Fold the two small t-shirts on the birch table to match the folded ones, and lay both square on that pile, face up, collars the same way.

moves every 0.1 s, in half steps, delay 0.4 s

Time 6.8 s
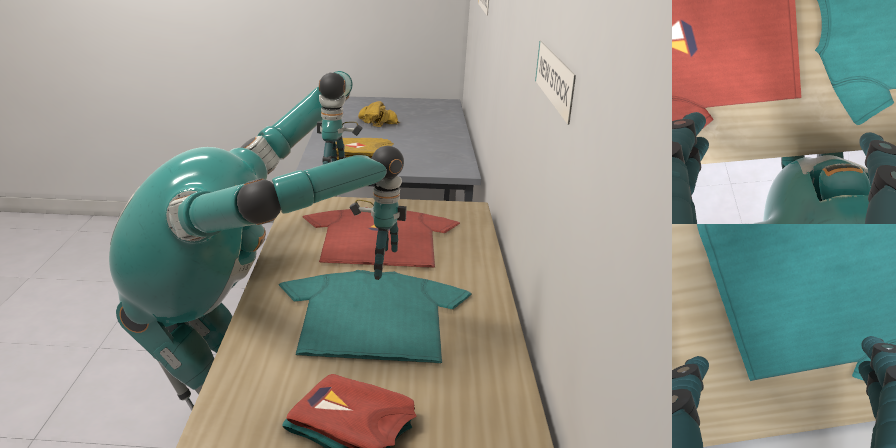C523 R530686639501600500524499597126t500425646i512574647m488574647e462640609 L499668746500600499475499403126t500575645i512426647m488426647e501630819

hold
R500494500 L500496500
R500482500e502496498 L498484500e515504493
R498466500500500498500e502488498 L498468500500500498500e523500490
R500454500e500474500 L500456500e519488488
R498446500e501466506 L498446500500500498500e513478487
R498444502500500498500e499462506 L496446500e507472489
R498448500e497460506 L498450500e501468492
R498452500e495458508 L498454500500500498500e497466494
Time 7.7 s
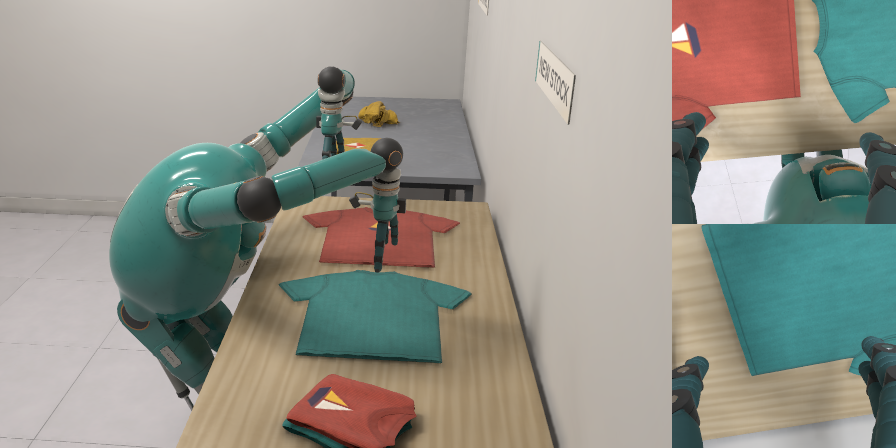C523 R529679639502600500524499597126t500425646i512574647m488574647e462637609 L498662746501600499475499403126t500575645i512426647m488426647e504629817

R498458500e495460510 L498460500e494466499
R500460500e493460511 L498462502e492466499
R500458500500500498500e493458513 L500458502e490464497
R498460500e489458515 L500460500e488464499
R498464500e492458519 L498464500e486466499
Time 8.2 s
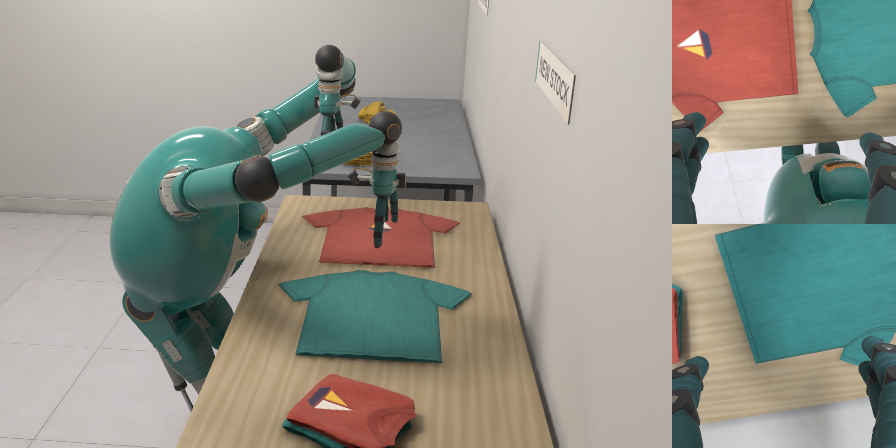C523 R529664639503600500524499597126t500425646i512574647m488574647e461626611 L497648746502600498475499403126t500575645i512426647m488426647e504620816

R500460500e490456525 L500460500e482466498
R502470500500500502500e493462533 L502466500e480470496
R504486500e493470539 L506478499502500502500e476478498
R506506499500500504500e501490530 L508496497502500504500e488498495
R506514499500500504500 L508508497e501512494
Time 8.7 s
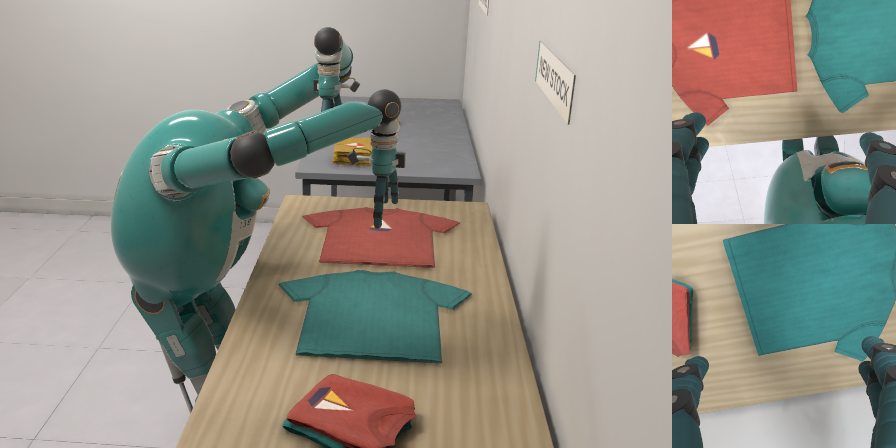C523 R529653639504600500524499597126t500425646i512574647m488574647e458614616 L497637746502600498475499403126t500575645i512426647m488426647e500610815

R504520498
hold
hold
hold
L500498500500500500500 E494499
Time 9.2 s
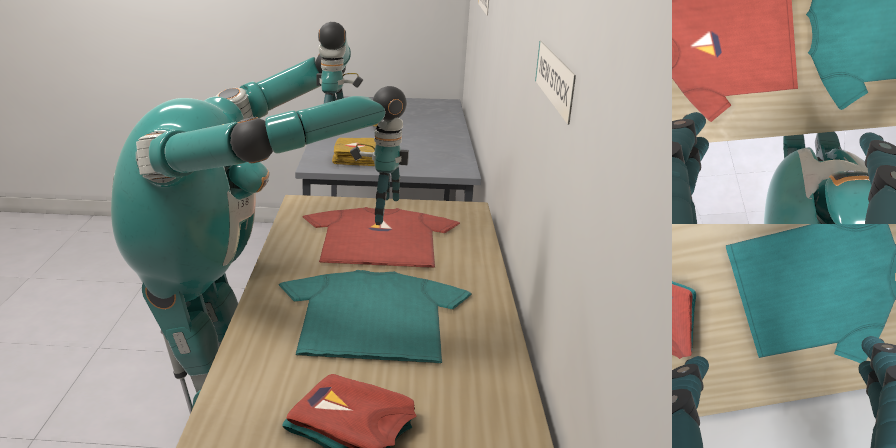C523 R530654639500600500524500597126t500425646i512574647m488574647e459612622 L499636746499600499475499403126t500575645i512426647m488426647e498610814

L502498500 E472495
E440489
E406483
E383479
E375478
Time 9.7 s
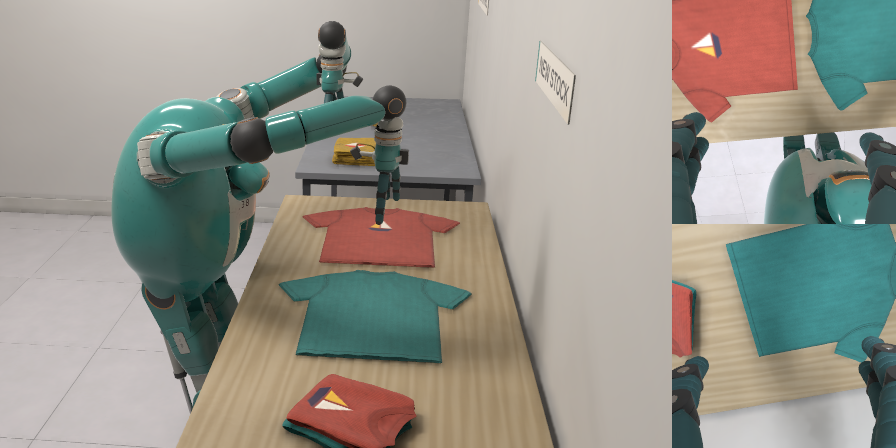C523 R530653639501600500524500597126t500425646i512574647m488574647e459612622 L499635746500600499475499403126t500575645i512426647m488426647e498609814

E383479
E407483
E443490
hold
hold
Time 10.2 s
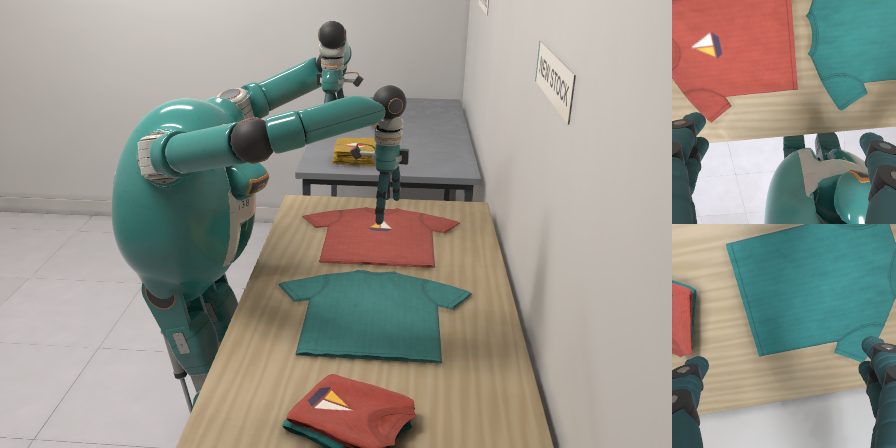C523 R530653639501600500524500597126t500425646i512574647m488574647e459611622 L499635746500600499475499403126t500575645i512426647m488426647e498609814

hold
hold
hold
hold
E502501
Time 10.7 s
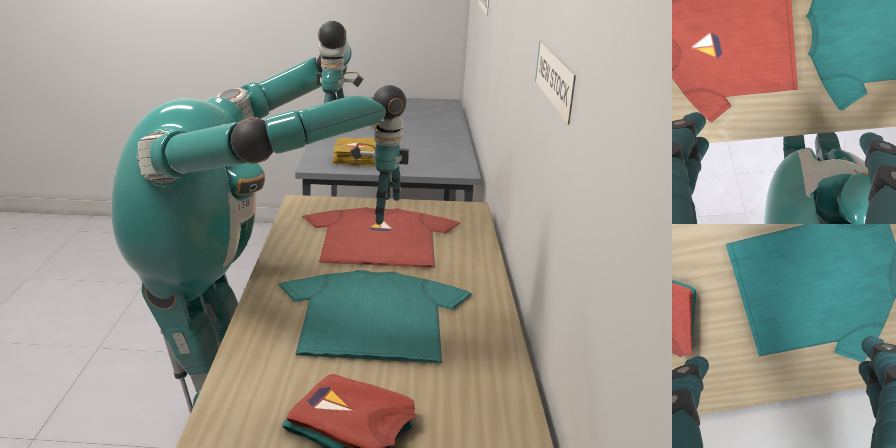C523 R530653639501600500524500597126t500425646i512574647m488574647e458611622 L499635746500600499475499403126t500575645i512426647m488426647e498609814

E519516
E548541
E582569
E606589
E613595
E599584
E568558
hold
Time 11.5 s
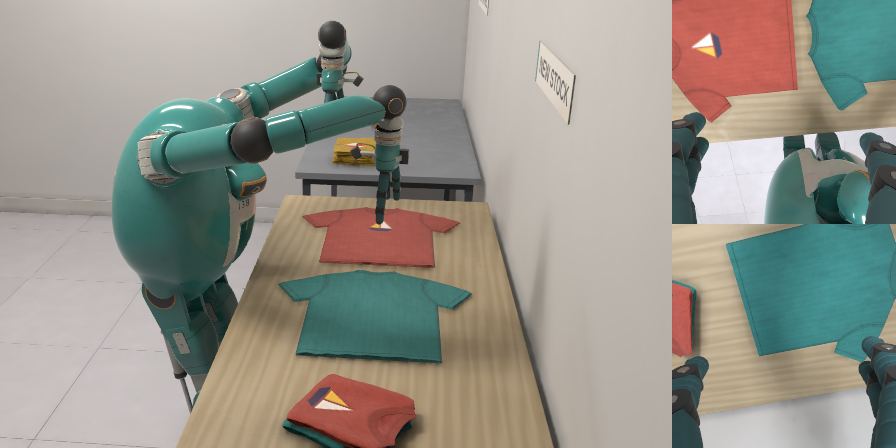C523 R530653639501600500524500597126t500425646i512574647m488574647e458611622 L499635746500600499475499403126t500575645i512426647m488426647e498609814

hold
hold
hold
hold
hold
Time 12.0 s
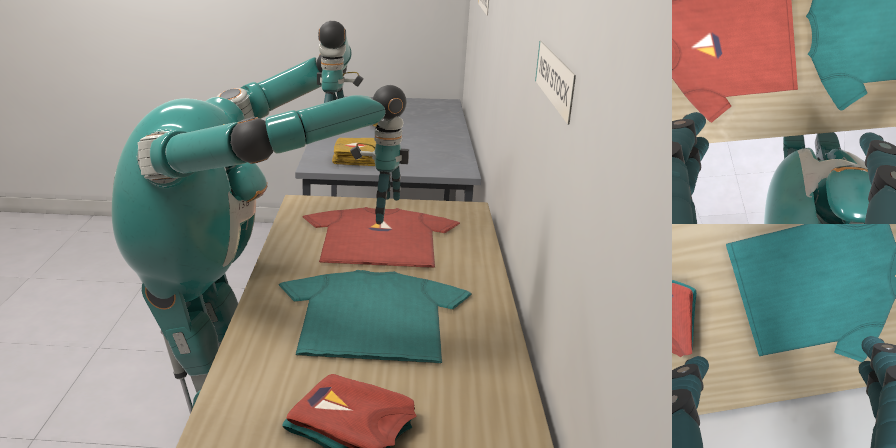C523 R530653639501600500524500597126t500425646i512574647m488574647e458611622 L499635746500600499475499403126t500575645i512426647m488426647e498609814

hold
B500498500
B501494500
B502489500
B502484500
B503480500
B504475500
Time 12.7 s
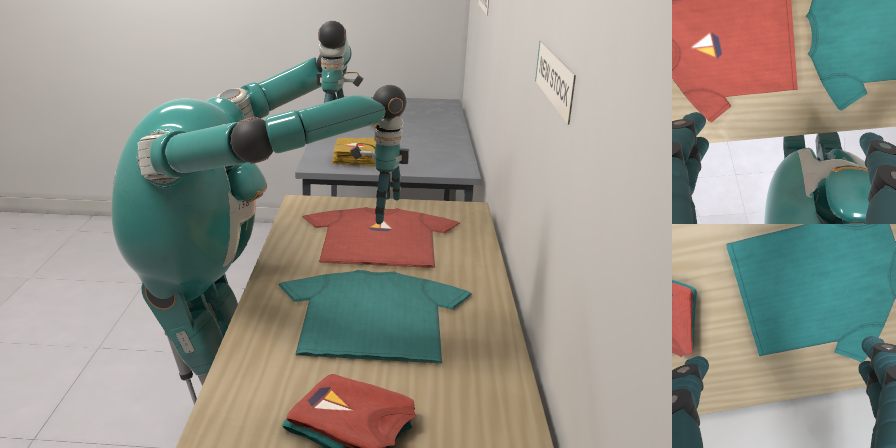C523 R530652639501600500524500597126t500425646i512574647m488574647e458611621 L499635745500600499475499403126t500575645i512426647m488426647e498609813

B504471500
B504469500
B505467500
B505465500
B505463500
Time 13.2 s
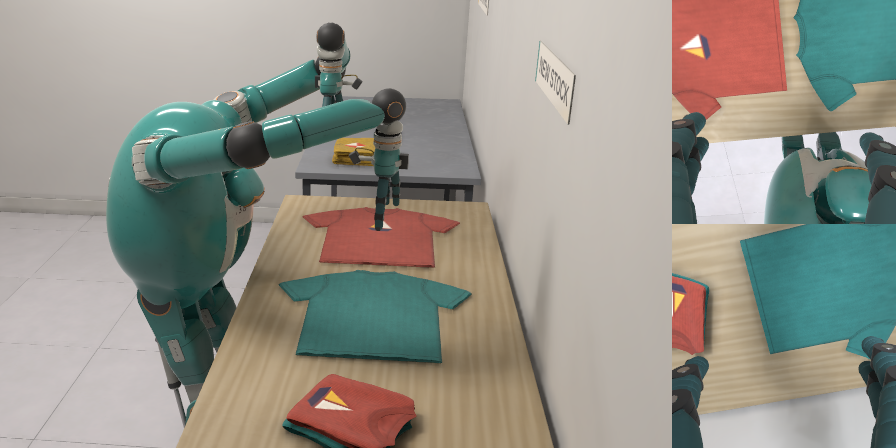C523 R528652627501600500524500597126t500425646i512574647m488574647e457611609 L497635733500600499475499403126t500575645i512426647m488426647e497609801

B505463500
B505464500
B505465500
B505467500
B505470500
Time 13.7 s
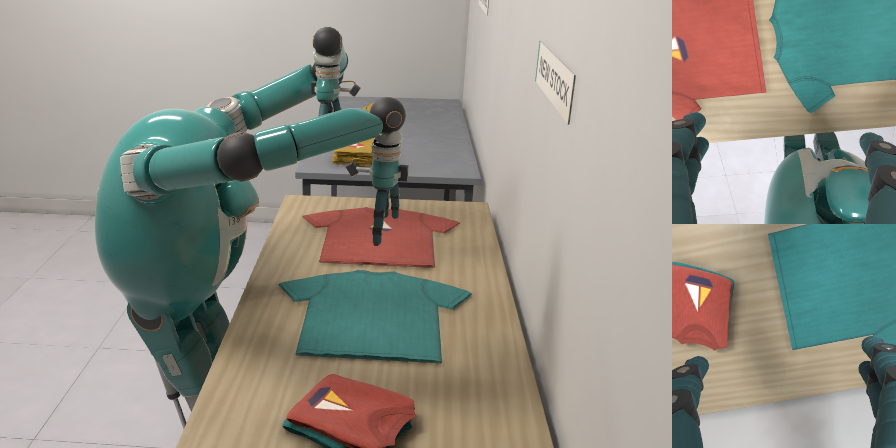C523 R526653607501600500524500597126t500425646i512574647m488574647e455611590 L495635713500600499475499403126t500575645i512426647m488426647e495609782

B504474501
B503478501
B502482500
B502486499
B501491500
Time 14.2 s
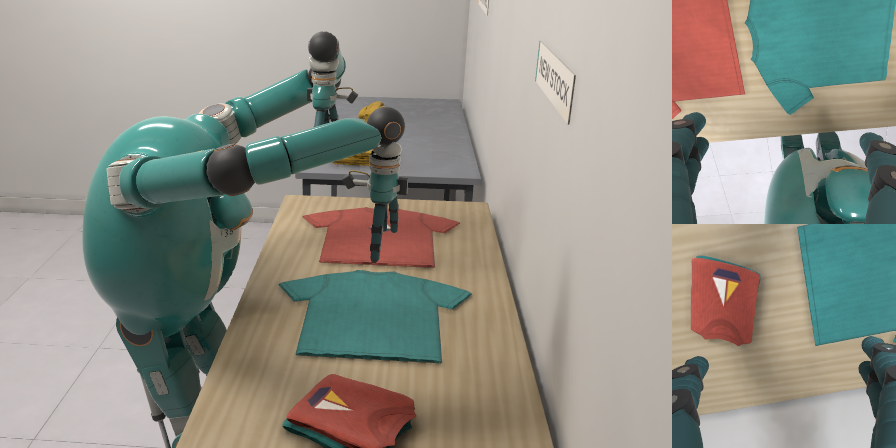C523 R525653589501600500524499597126t500425646i512574647m488574647e453611572 L494635696500600499475499403126t500575645i512426647m488426647e493609764

hold
hold
hold
hold
R500500498
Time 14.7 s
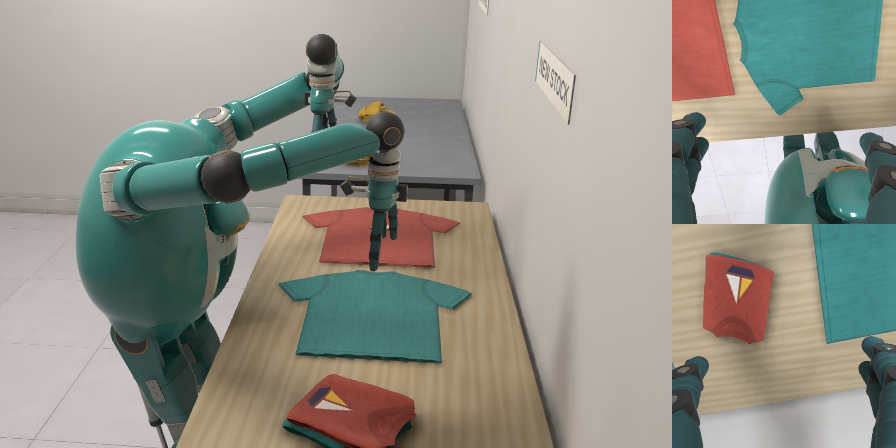C523 R524653583501600500524499597126t500425646i512574647m488574647e453611566 L493635689500600500475500403126t500575645i512426647m488426647e492609758

hold
hold
hold
R495506505t500507500i500493500m500493500 L496508501500494500500t500492500i500508500m500508500
R490512509t500512500i500488500m500488500 L494518501500488500500t500488500i500512500m500512500e493494512
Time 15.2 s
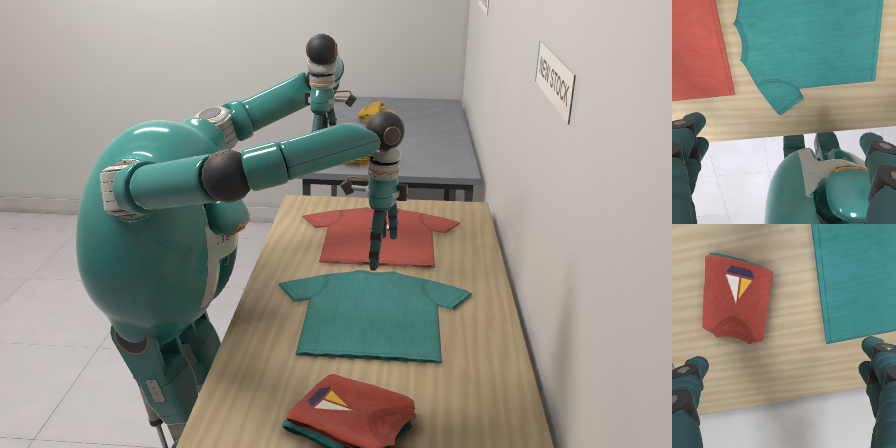C523 R524653583501600500524500597126t500425646i512574647m488574647e453611566 L493635690500600499475499403126t500575645i512426647m488426647e492609758

R488518509500498500500t500511500i500489500m500489500 L494524501500486500500t500489500i500511500m500511500e486486520
R486522512t500509499i500490499m500490499 L492528502500484500500t500491500i500511500m500511500e484484520
R483526516500498500500t500507500i500489500m500489500 L493532504500480500500t500493500i500511500m500511500e484488520
R483530516t500506500i500489500m500489500 L491536504500478500500t500494500i500511500m500511500e488496519
R482532517500498500500t500506500i500488500m500488500 L491540504500476500500t500494500i500511500m500511500
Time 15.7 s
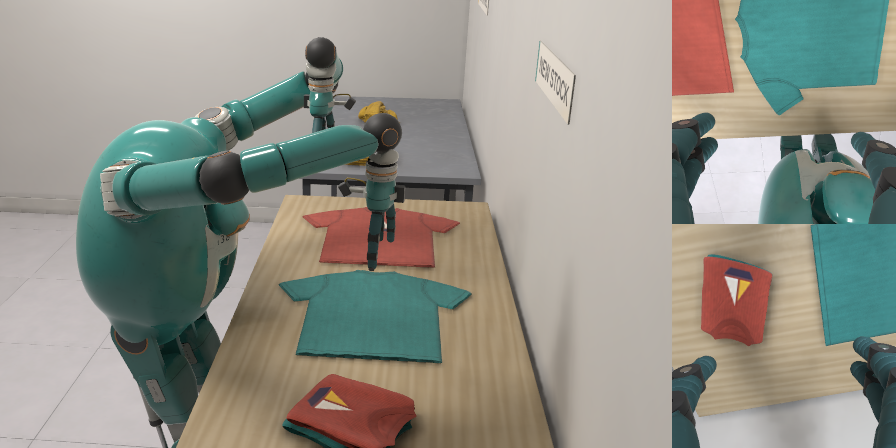C523 R522655585501600500523500597110t500436646i512563647m488563647e452612564 L492638690500600499482500402110t500564646i512437647m488437647e491608760

R480538519t500507500i500489500m500489500 L491546504500474500500t500494500i500511500m500511500
R478536520500498500500t500507500i500489500m500489500 L491548504500474500500t500493500i500511500m500511500
R477538522500496500500t500508500i500488500m500488500 L488548503498472500500t500492500i500511500m500511500
R475542523t500509500i500488500m500488500 L488552503498470500500t500491500i500512500m500512500
R475544523500498502500t500509500i500489500m500489500 L487554505500468500500t500491500i500512500m500512500
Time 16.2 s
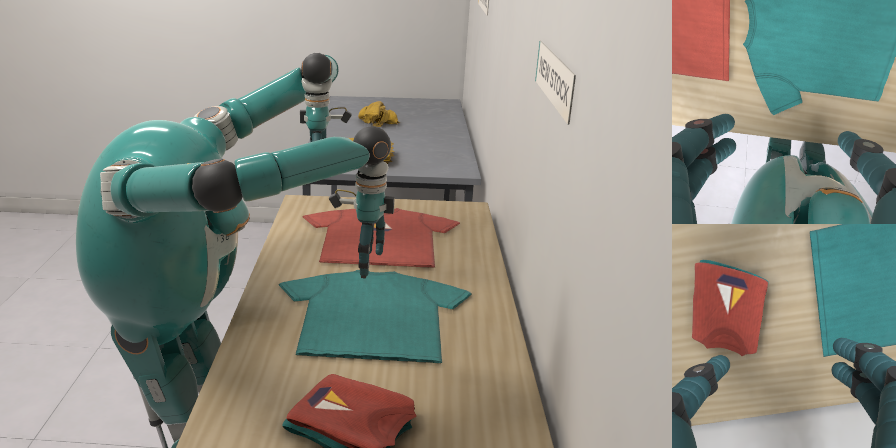C523 R518662589501600500522500598085t500445646i512548647m488548647e449614561 L490647691500600500501500400086t500555646i512452647m488452647e488607764

R475544523500496502500t500509500i500495500m500495500 L487556505500466500500t500491500i500505500m500505500
R475544525t500510500i500496500m500496500 L487556505500466498500t500490500i500505500m500505500
R474548527502498500500t500512500i500497500m500497500 L487560505500466500500t500489500
R472548528500496500500t500503499i500496499m500496499 L487560505500466500500t500498499i500504499m500504499
R471548526500496500500t500509498i500491498m500491498 L486560503500466500500t500491498i500509498m500509498
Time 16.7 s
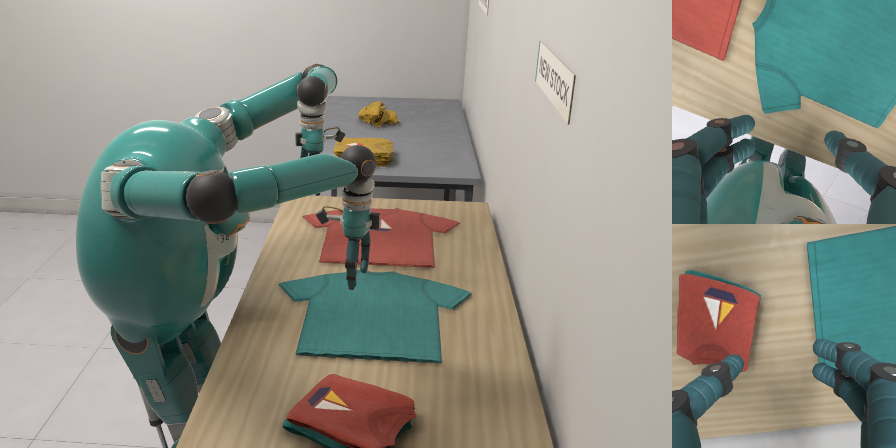C523 R511673595501600500519500598057t500458646i512531647m488531647e447618557 L486661692500600499529499404057t500543646i512469647m488469647e488611767

R472548528500496500500t500503500i500498500m500498500 L486562503500464500500t500497499i500502499m500502499
R471548526t500508498i500496499m500496499 L487560505500464500500t500491498i500504499m500504499
R472548528500496500500t500500501i500504501m500504501 L485560506500464500500t500499501i500496501m500496501
R474548527 L485560506500464500500i500496501m500496501
R473546525500496500500 L487558505500466498500
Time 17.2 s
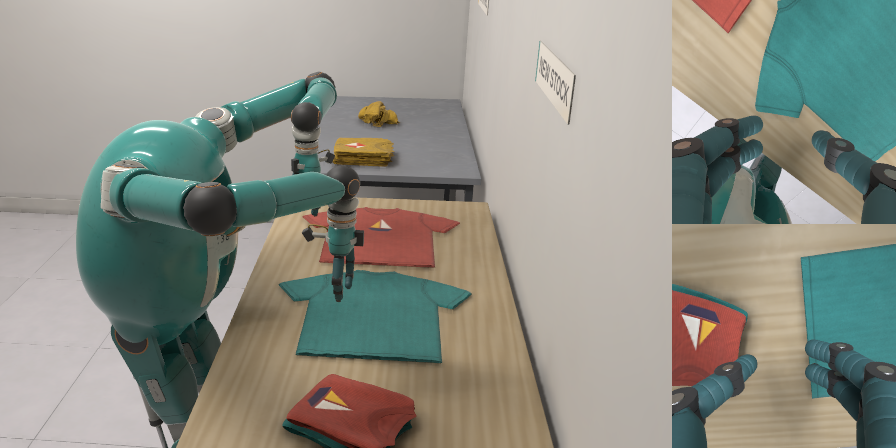C523 R503688603501600500515500599036t500471645i512524646m488524646e446624555 L483680693500600500561500421036t500530645i512476646m488476646e490619769

R473546525 L487556505500468498500t500501500
R475544525500498502500 L488554503500468500500
R475542523502498501500 L489552505500468500500
R477540522502496500500 L489550505500470500500
R478538520 L488548503500472500500
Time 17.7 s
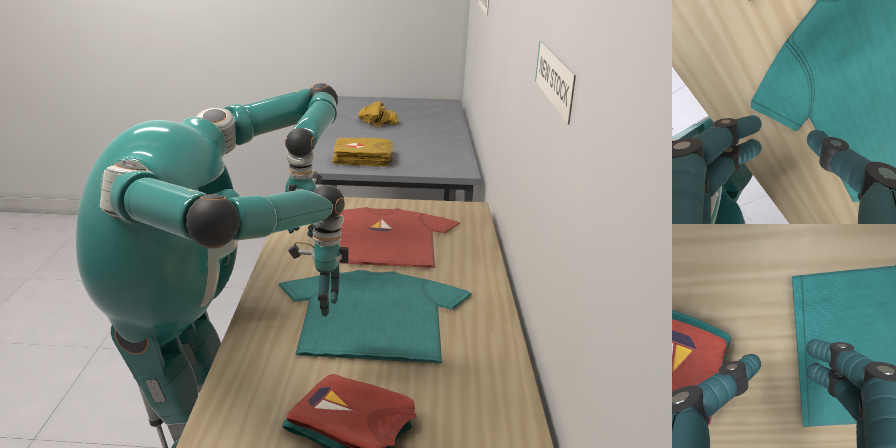C523 R496701610501600499513501599039t500471646i512527647m488527647e447630555 L479696695501600500584499445039t500529646i512473647m488473647e492627769

R478536520500498500500e510512506 L490544502500474500500
R480532517 L491542504500476500500e502524500
R483530516500498500500 L491538504500478500500
R485526516 L493532504500480498500
R485528514500498500500 L493532504500482500500
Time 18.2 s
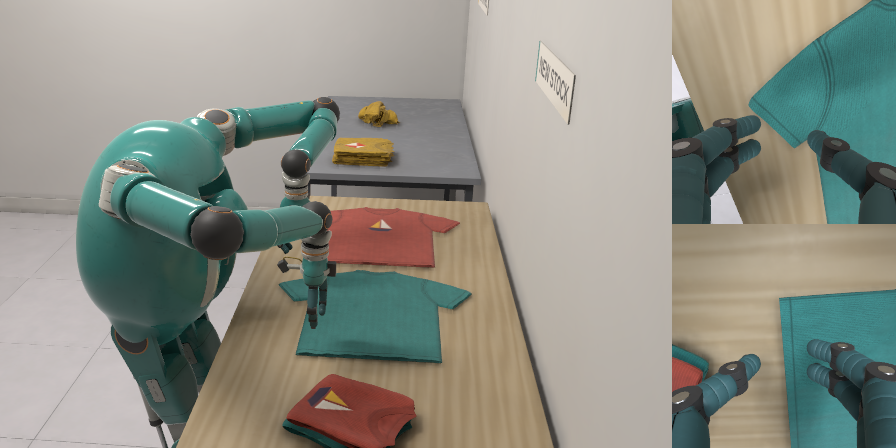C523 R489712616500600500510500599039t500471646i512527647m488527647e449635556 L476709696500600500596500470039t500529645i512472647m488472647e493637768

R488520511500498500500 L494526501500484500500
R490516511 L496522501500488500500
R493510506 L498512500500494500500
L498504500
hold
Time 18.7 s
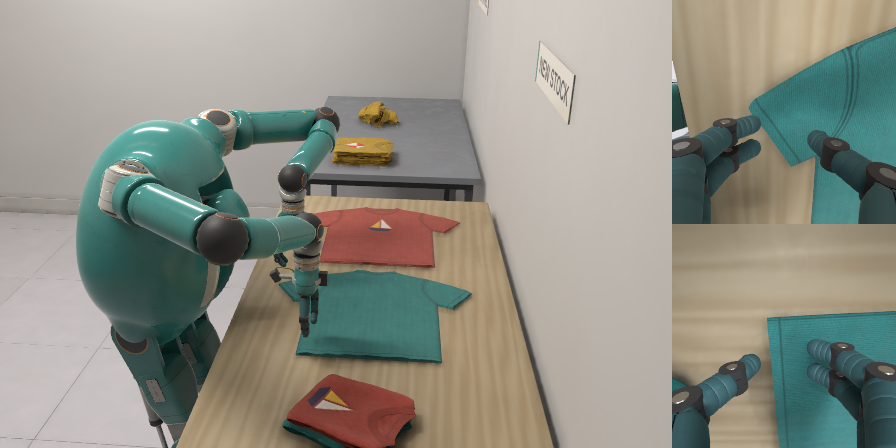C523 R485718620501600500509500600039t500471646i512527647m488527647e450638557 L474718697500600500599500487039t500529645i512472647m488472647e493642768

hold
hold
hold
R500502500 L500502502
R500504500
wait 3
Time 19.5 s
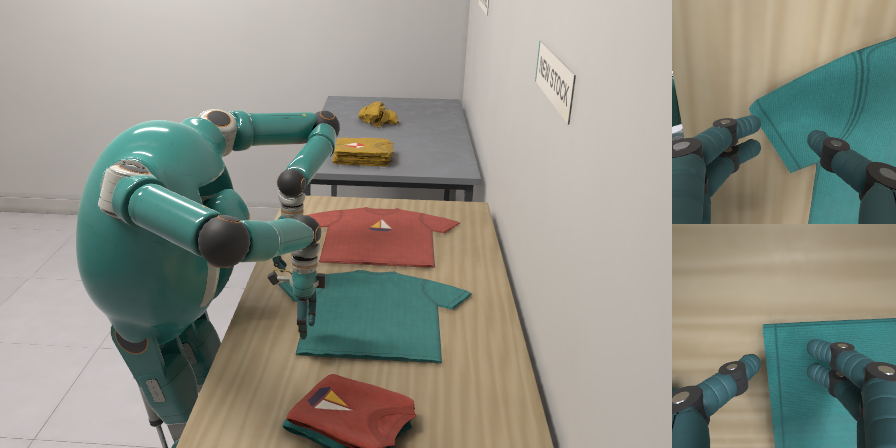C523 R484720621500600500509500600039t500471646i512527647m488527647e451640558 L473720697500600500600500491039t500529645i512472647m488472647e493645768

R500506502 L502506500
R500512502 L502514500500498500500
R501518504 L500520500
R501522506500498500500 L500524502
R501524506 L502524501
R501524506 L502524500
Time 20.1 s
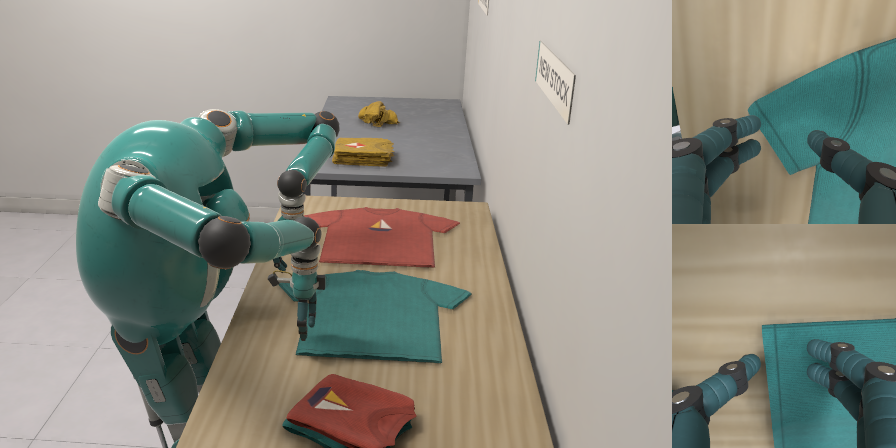C523 R484721621500600500509500600039t500471646i512527647m488527647e451640558 L474721697500600500600500491039t500529645i512472647m488472647e493645768

R499522504 L502520500
R499516504 L500516500
R500508502 L500508500
hold
hold
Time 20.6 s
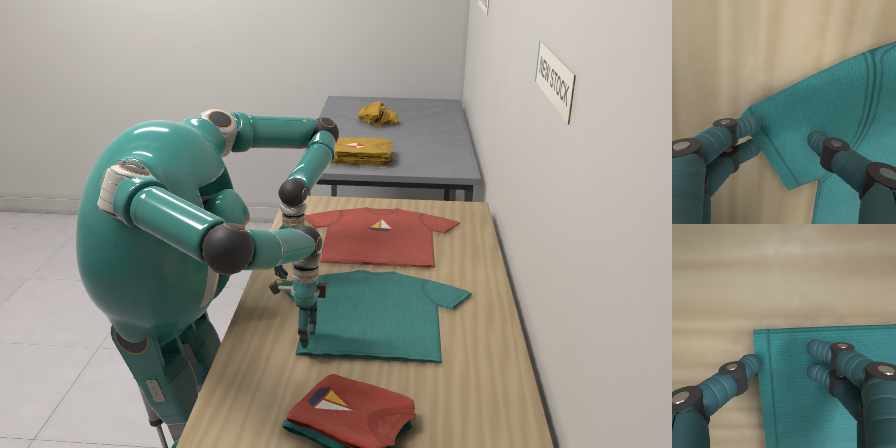C523 R485728622500600500508500600039t500471646i512527647m488527647e452645560 L474728697500600500600500492039t500529645i512472647m488472647e492650768

hold
L500502502
R500504500 L500504502
R500506500 L500506500
R500506500
R500506500 L500504500
R500506500 L500506500
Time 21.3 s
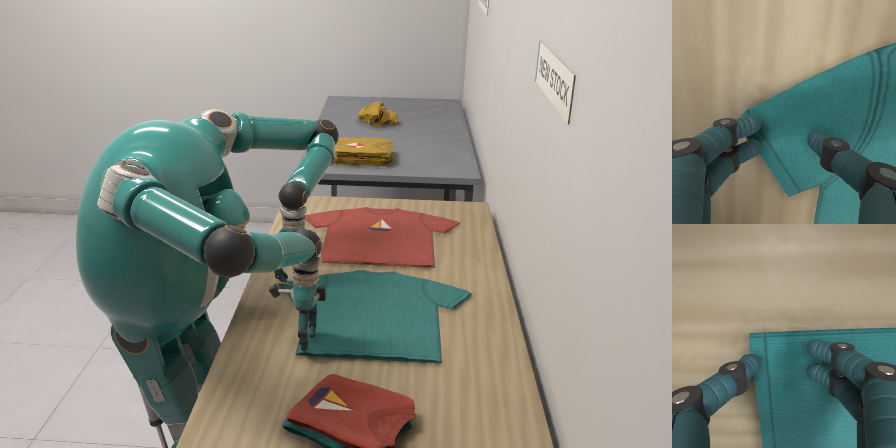C523 R485729623500600500508500600039t500471646i512527647m488527647e452646560 L474730697500600500600500492039t500529645i512472647m488472647e492651768

R500506500 L500506500
R500506500 L500504500
R500506500 L500504500
R500506500 L500506500
R500506500
